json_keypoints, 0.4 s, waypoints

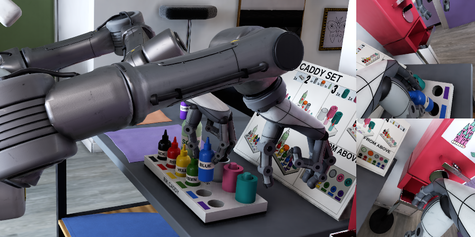R 468 -527 184, 0 0 -100, 97 -26 0, 56, tips 13 15 134, 25 86 135, 7 87 135, -11 44 71. L 472 -257 121, 0 0 -100, -71 70 0, 25, tips 15 -28 134, 26 -70 135, 6 -70 135, -11 -47 60. Base. Camera -56 -1136 525, 44 85 -31, 90 -44 6
{"right": {"points": [468.0, -526.9, 303.7, 431.4, -516.8, 183.8, 504.5, -536.6, 183.7], "thumb": [12.7, 14.6, 133.9], "index": [25.5, 86.5, 135.3], "middle": [6.8, 86.8, 135.2], "ring": [-10.7, 43.7, 70.8]}, "left": {"points": [471.0, -257.7, 240.5, 455.4, -241.5, 120.5, 487.7, -273.5, 120.6], "thumb": [14.9, -28.4, 133.9], "index": [25.8, -69.8, 135.2], "middle": [6.5, -70.2, 134.6], "ring": [-10.7, -47.0, 60.0]}, "base": [0.0, 0.0, 0.000]}

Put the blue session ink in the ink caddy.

{"right": {"points": [467.0, -526.6, 303.7, 430.2, -517.3, 183.7, 503.9, -536.1, 183.7], "thumb": [12.8, 14.2, 133.8], "index": [26.0, 86.8, 135.3], "ring": [-10.7, 44.2, 70.3]}, "left": {"points": [470.7, -257.2, 215.9, 460.5, -246.5, 95.9, 482.1, -268.0, 96.0], "thumb": [14.9, -44.4, 129.9], "index": [24.9, -62.5, 133.4], "middle": [6.3, -63.6, 132.1], "ring": [-10.7, -46.4, 60.1]}, "base": [0.0, 0.3, 0.000]}
